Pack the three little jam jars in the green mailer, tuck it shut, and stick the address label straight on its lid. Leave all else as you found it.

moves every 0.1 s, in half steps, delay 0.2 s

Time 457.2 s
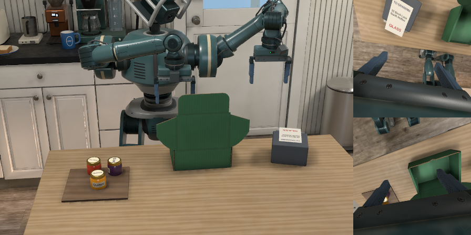C523 R500646621500600500600500500110e428609637 L583633634499600499400499499110e599586707

hold
R500496500 L500496500
R500482500e500482500 L500482500e500482500
R500466500e500466500 L500466500e500464500
R500452500e500454500 L500452500e500454500
R500446500e502450501 L500446500e498452499
R500448500e502452501 L500448500e498454499
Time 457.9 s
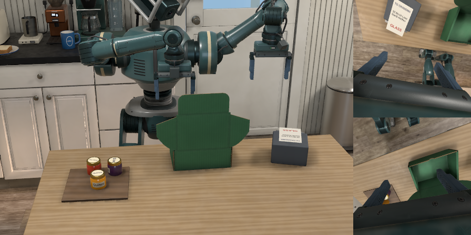C523 R500641621500600500600500500110e428606637 L583628634499600499400499499110e599582707

R500454500e500456500 L500456500e500456500
R500458500e500458500 L500458500e500458500
R500460500e500458500 L500458500e500458500
R500464500e498460499 L500462500e500458500
R500474500e499466497 L500476500e504466500
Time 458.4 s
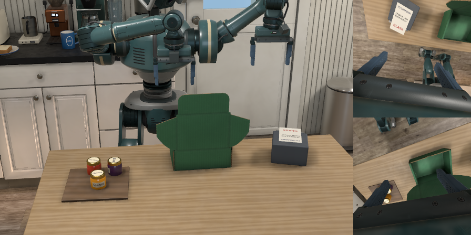C523 R500628621500600500600500500110e428593637 L583615634499600499400499499110e599570707

L500490500
hold
hold
hold
hold
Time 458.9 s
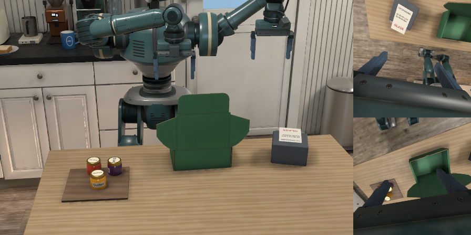C523 R500624621500600500600500500110e428587637 L583611634499600499400499499110e600563707

B499501501
B496506505
B490514511
B484522516
B480528521
B479529522
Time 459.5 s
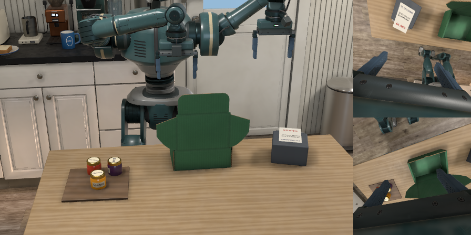C523 R502624622501600500600499501110e432587638 L585611636500600500400500498110e602563710

B480527521
L498500499 B484522517
B490515511
hold
hold
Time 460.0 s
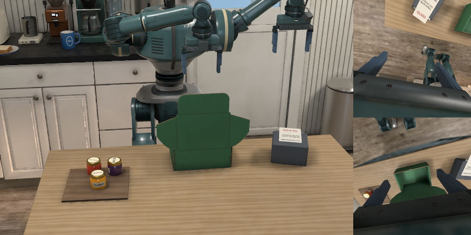C523 R525624636500600500600500509110e452587645 L607611656499600499400499490110e617563730

hold
hold
hold
hold
hold
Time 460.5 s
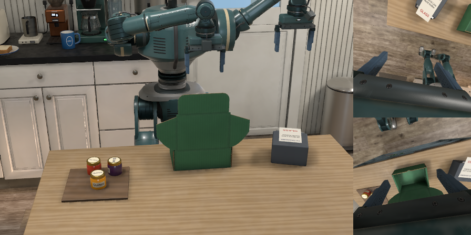C523 R526624637500600500600500509110e454587646 L608611657499600499401499489110e618563731

hold
hold
R477508487497506501500e478486501 L509508518494506504492
R454518472497514501500e454484498 L514518535489514506479
R431526459495522502500 L508526539485520508500
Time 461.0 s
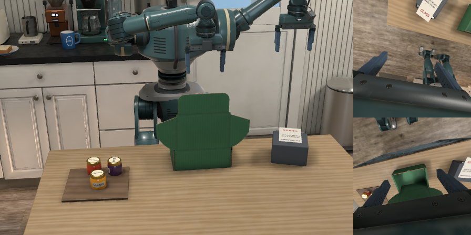C523 R526624637500600500600500509110e454587646 L608611658499600499401499490110e618563731

R419530451494526504494 L495528531482526509476
R409534444494528504500 L483528517481528511500
R411532445494526504493 L478522505484526510480
R411534445494528504500 L477520493487524509500
R413534446494528504494 L477518487489524508481
